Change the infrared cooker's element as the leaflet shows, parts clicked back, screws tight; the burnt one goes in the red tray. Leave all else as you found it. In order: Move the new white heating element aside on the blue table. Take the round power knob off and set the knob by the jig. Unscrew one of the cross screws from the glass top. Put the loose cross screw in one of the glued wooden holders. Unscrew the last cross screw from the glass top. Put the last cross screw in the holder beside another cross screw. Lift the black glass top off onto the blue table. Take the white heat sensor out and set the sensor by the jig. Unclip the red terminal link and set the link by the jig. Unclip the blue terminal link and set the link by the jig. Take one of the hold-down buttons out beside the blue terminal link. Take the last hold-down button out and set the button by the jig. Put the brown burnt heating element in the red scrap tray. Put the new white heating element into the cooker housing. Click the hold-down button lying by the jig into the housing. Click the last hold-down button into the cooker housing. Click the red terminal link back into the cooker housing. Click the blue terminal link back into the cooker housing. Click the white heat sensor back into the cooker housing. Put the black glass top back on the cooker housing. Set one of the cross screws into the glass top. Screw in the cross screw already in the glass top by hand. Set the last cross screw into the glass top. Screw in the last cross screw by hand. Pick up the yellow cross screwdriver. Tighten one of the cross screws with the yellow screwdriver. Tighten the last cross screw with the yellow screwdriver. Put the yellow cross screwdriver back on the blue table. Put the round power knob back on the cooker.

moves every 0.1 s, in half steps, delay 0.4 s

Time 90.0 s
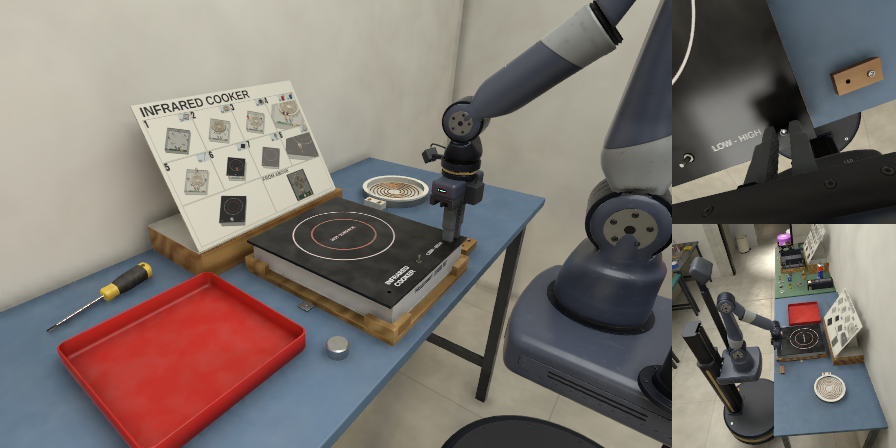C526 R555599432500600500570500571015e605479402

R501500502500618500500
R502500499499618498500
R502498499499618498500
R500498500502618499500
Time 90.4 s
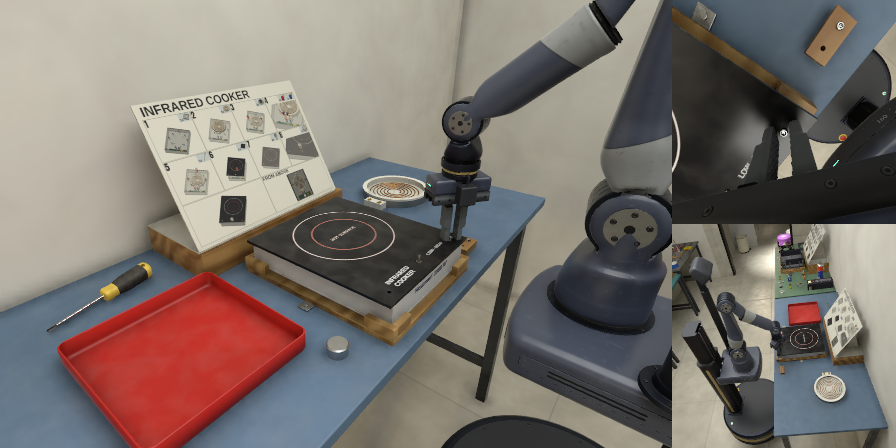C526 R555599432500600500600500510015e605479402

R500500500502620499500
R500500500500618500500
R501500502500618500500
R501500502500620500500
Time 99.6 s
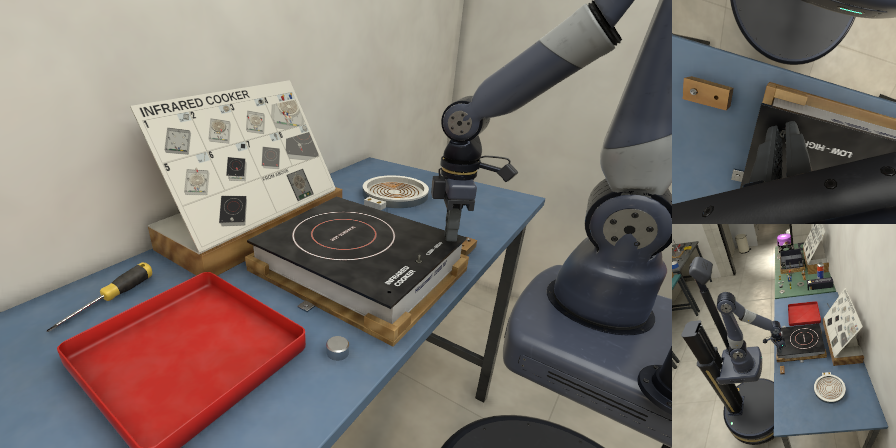C526 R555599432500600500500500400008e605479402

R500500500500394500500
R500500500500396500500
R500500500501394502500
R500500500499394503500
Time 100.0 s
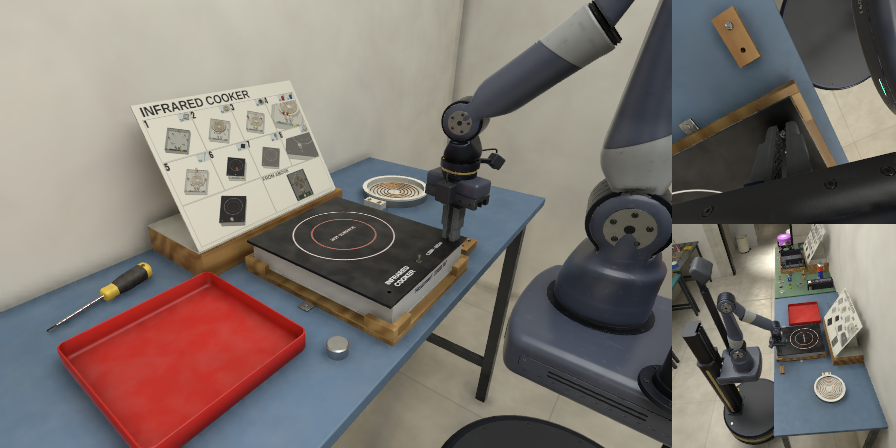C526 R555599432500600500572500430008e605479402

R500500500498394501500
R500500500500394500500
R500498500501402502500
R500498500501438502500
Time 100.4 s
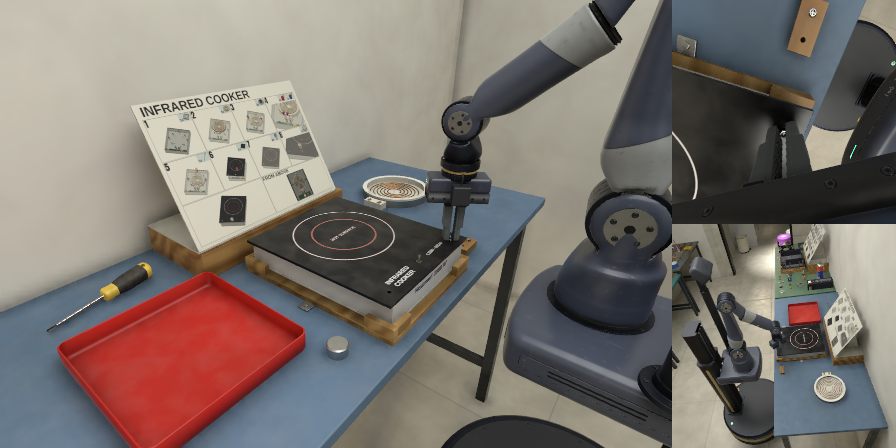C526 R555599432500600500600500502008e605479402

R500496500
R500494500
hold
hold
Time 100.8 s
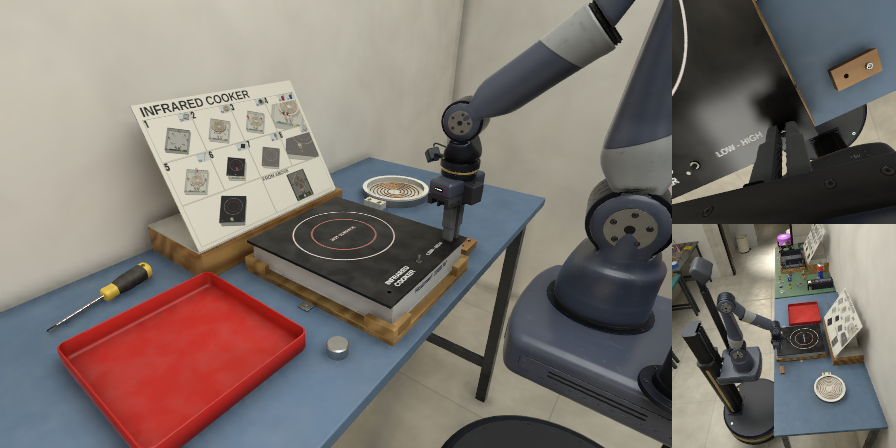C526 R555599432500600500572500569008e605479402

R501498502
hold
hold
R502492499
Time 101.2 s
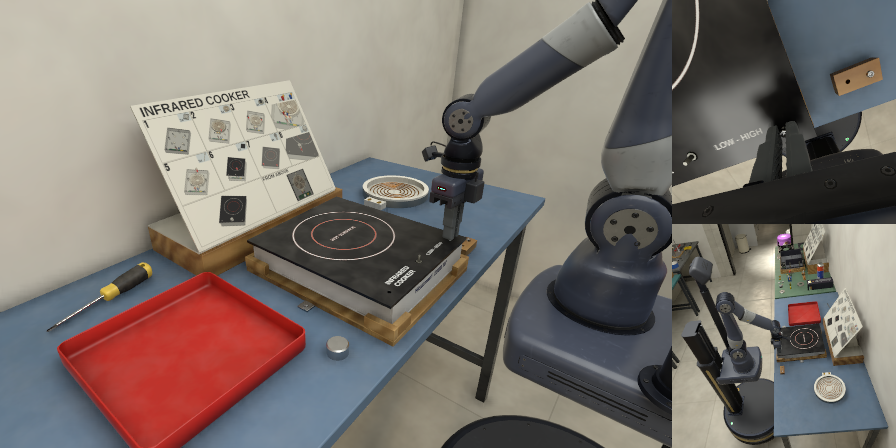C526 R555598432500600501570500572008e606479402

R502482499499506498500
R504472505499542498500
R507468512500580500500
R519478525500598500500
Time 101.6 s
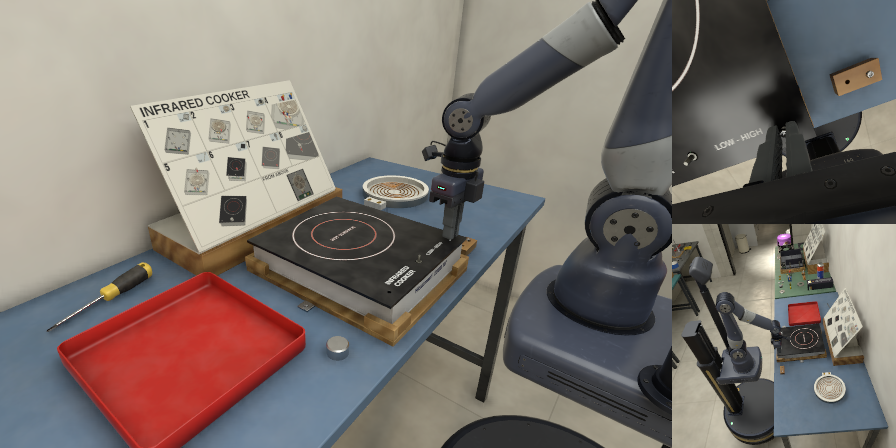C526 R555598432500600500570500571008e606479402

R525492535500600500500
R529500540500600500500
R530500542501600497500
R530500542501600497500
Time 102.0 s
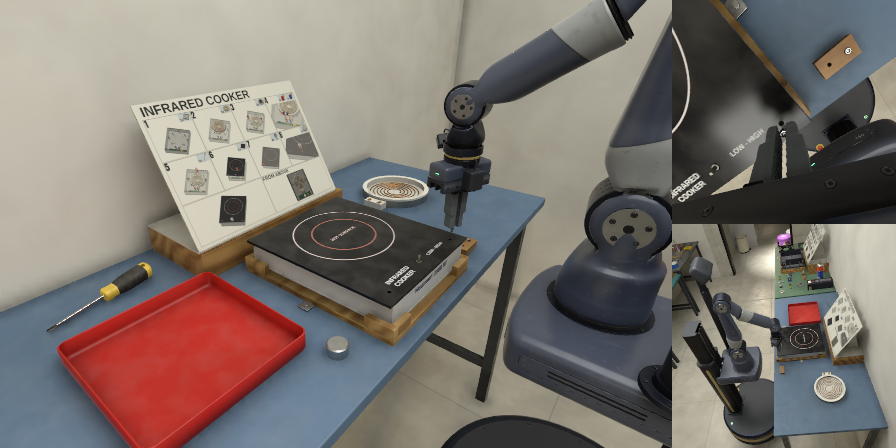C526 R556592434500600500593500538008e610478399

R527502541499600498500
R525508535500600500500
R520514529502598499500
R517522521501600497500
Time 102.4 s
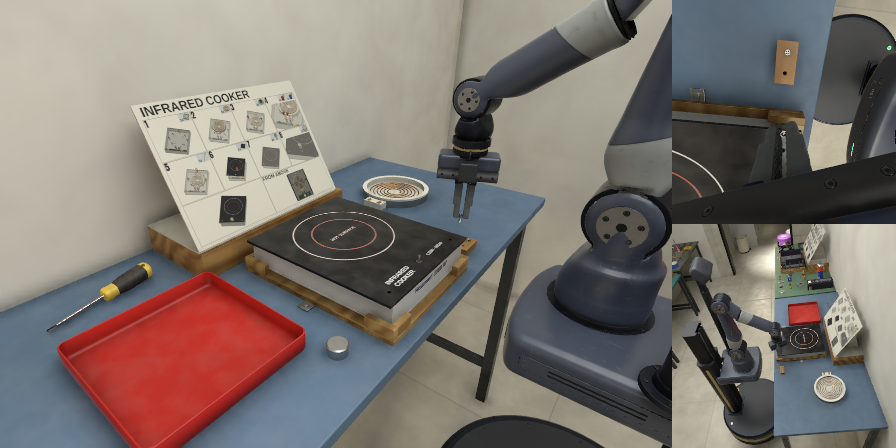C526 R563591442500600500593500463008e611478399

R513530516499602498500
R506538510500600500500
R504544505502600499500
R503548501502602499500
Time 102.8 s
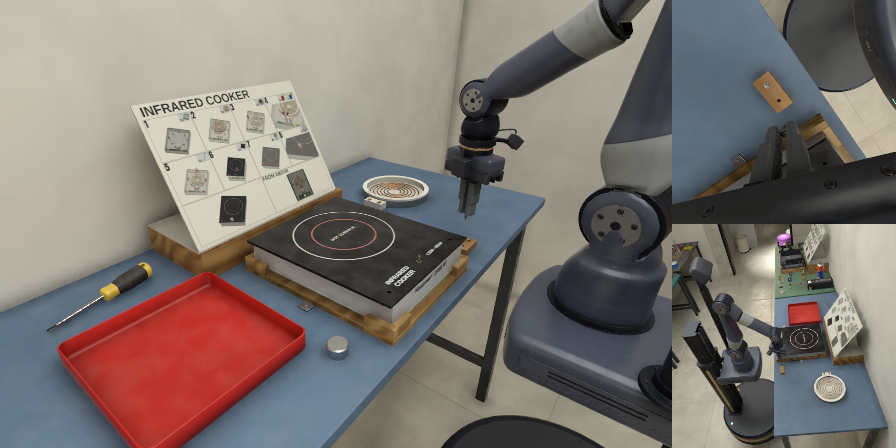C526 R568594450500600500542500409008e609479402

R500544500500594500500
R500526500500558500500
R502508499500520500500
R502500499
